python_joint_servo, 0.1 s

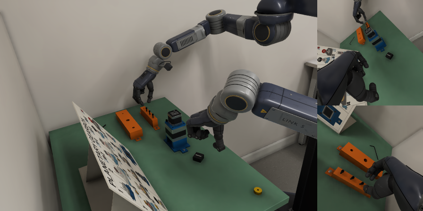R joints 83 88 -104 81 92 -39 -4, 504 -488 91, 0 0 -100, 100 1 0, 18, tips 15 30 125, 23 63 125, 6 63 126, -10 40 66, -21 39 60. L joints 23 72 -66 78 88 -78 -36, 510 1 171, 0 0 -100, -10 100 0, 27, tips 16 -18 107, 16 -76 108, 6 -44 74, -10 -40 66, -22 -39 60. Torso joints 559. Base. Camera 845 470 607, -34 -81 -47, -90 43 -9
right.servo_j([1.455, 1.532, -1.813, 1.410, 1.610, -0.677, -0.072])
right.gripper.move(0.018)
right.move_thumb(0.015, 0.030, 0.125)
right.move_index(0.023, 0.063, 0.125)
right.move_middle(0.006, 0.063, 0.126)
right.move_ring(-0.010, 0.040, 0.066)
right.move_little(-0.021, 0.039, 0.060)
left.servo_j([0.399, 1.250, -1.149, 1.359, 1.531, -1.364, -0.627])
left.gripper.move(0.027)
left.move_thumb(0.016, -0.018, 0.107)
left.move_index(0.016, -0.076, 0.108)
left.move_middle(0.006, -0.044, 0.074)
left.move_ring(-0.010, -0.040, 0.066)
left.move_little(-0.022, -0.039, 0.060)
torso.move(0.559)
base.move(0.000, 0.000, 0.000)

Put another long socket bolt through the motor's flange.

right.servo_j([1.455, 1.525, -1.819, 1.414, 1.598, -0.669, -0.064])
right.move_index(0.023, 0.064, 0.125)
left.move_little(-0.021, -0.039, 0.060)
